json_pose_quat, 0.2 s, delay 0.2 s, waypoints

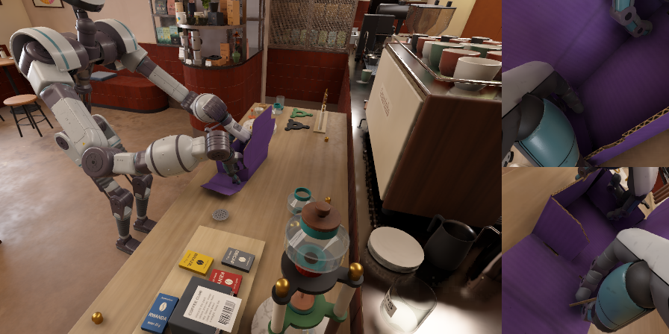R 844 -170 22, 20 -3 -98, 4 100 -2, 25, tips 16 54 150, 29 67 151, 10 132 154. L 788 57 40, -5 37 -93, -100 2 6, 57, tips 20 -6 153, 23 -114 154, 8 -54 93. Base. Camera 1146 -990 693, -23 79 -57, 96 29 1
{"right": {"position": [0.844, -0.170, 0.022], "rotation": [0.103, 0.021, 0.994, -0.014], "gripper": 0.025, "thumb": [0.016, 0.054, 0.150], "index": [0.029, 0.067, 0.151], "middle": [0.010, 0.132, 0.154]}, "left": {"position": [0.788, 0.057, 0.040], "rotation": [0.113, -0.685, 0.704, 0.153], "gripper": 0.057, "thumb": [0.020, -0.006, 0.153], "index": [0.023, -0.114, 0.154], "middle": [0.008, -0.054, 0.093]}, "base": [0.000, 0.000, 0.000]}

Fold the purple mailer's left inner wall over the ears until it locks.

{"right": {"position": [0.843, -0.175, -0.006], "rotation": [0.085, 0.013, 0.994, -0.072], "gripper": 0.009, "thumb": [0.023, 0.069, 0.145], "index": [0.030, 0.056, 0.147], "middle": [0.013, 0.120, 0.157]}, "left": {"position": [0.792, 0.063, 0.048], "rotation": [0.085, -0.672, 0.732, 0.077], "gripper": 0.047, "thumb": [0.024, -0.012, 0.154], "index": [0.017, -0.102, 0.154]}}
